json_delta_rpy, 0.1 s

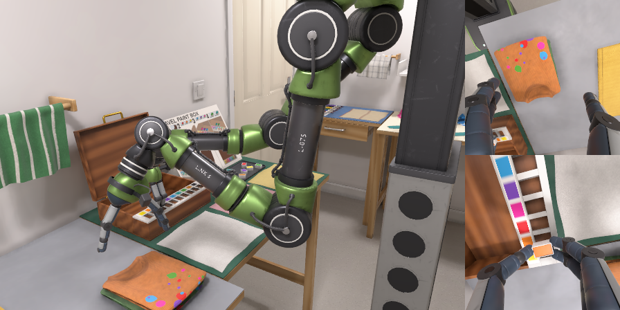R 621 150 100, 0 0 -100, -99 14 0, 23, tips 0 -21 144, 12 19 146, -12 21 146. L 417 401 193, 0 0 -100, 34 94 0, 126, tips 0 75 145, 12 -74 147, -12 -74 147. Base. Camera -167 873 640, 52 -78 -34, -84 -54 -2

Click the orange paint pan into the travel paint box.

{"right": {"position": {"x": -0.4, "y": -1.7, "z": -2.2}, "rotation": {"roll": 0.0, "pitch": 0.5, "yaw": -0.5}, "grip": 0.07}}
